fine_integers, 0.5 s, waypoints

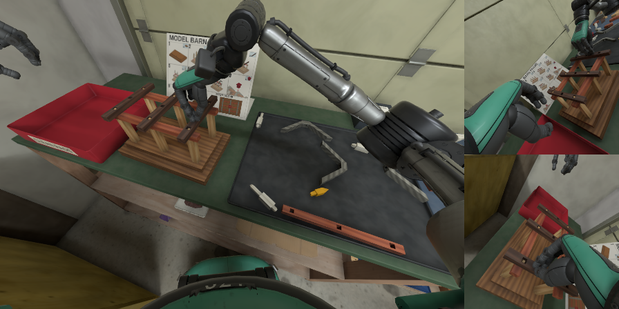R 465 57 201, 1 6 -100, 44 89 6, 0, tips 15 42 124, 23 50 125, 6 50 125, -9 41 62, -21 40 56. L 537 420 301, 17 -31 -93, -46 81 -36, 36, tips 15 -21 124, 23 -73 126, 6 -73 126, -10 -41 66, -22 -39 59. Base. Camera 135 -7 448, 62 -6 -78, -9 -100 1
46517,5692,20071,-7159,-30549,-914,0,1495,4205,12390,2349,5014,12539,611,4976,12508,-948,4052,6222,-2095,3957,5637,53705,42024,30108,-7696,29094,-5372,3635,1504,-2143,12428,2325,-7299,12577,601,-7259,12576,-975,-4055,6611,-2163,-3929,5897,0,0,0

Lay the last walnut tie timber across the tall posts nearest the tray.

46414,5847,18721,-7161,-30543,-904,0,1588,4949,12152,2209,4337,12325,527,4430,12277,-1046,4152,6072,-2100,4060,5504,53723,42018,30104,-7696,29095,-5370,3681,1434,-2184,12442,2328,-7293,12579,598,-7252,12579,-976,-4056,6613,-2145,-3930,5908,-6,-13,-4
